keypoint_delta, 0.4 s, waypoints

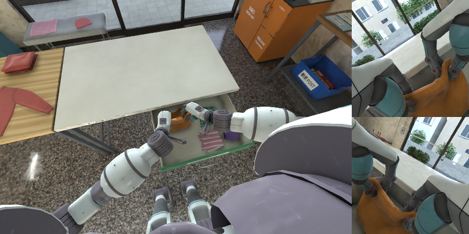R 61 723 359, -29 95 14, -57 -29 77, 3, tips 24 47 153, 35 69 155, 6 72 153. L -50 726 323, 1 96 29, 9 29 -95, 3, tips 22 -49 152, 28 -71 154, 6 -73 153. Base. Head -15 64. Camera 1512, 0 90 44, 100 0 0

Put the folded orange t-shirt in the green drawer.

R513563427518503477522511471t502531487i493478490m500492496 L522562431501505470502512463t503473488i500522491m500507497 E501500
